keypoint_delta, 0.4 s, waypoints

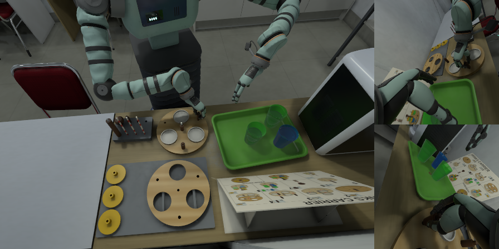R 23 696 485, 0 100 -2, 75 -1 -67, 11, tips 13 28 104, 20 51 105, 6 52 105. L 194 553 490, 0 100 0, 65 0 76, 81, tips 13 10 103, 18 -89 104, 3 -89 105. Base. Camera 756, -4 85 53, 100 4 0

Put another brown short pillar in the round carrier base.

R500503500507500493491501507t500510497i499495498m500494498 L500500500500500500500500500t500500500i500500500 B500500500
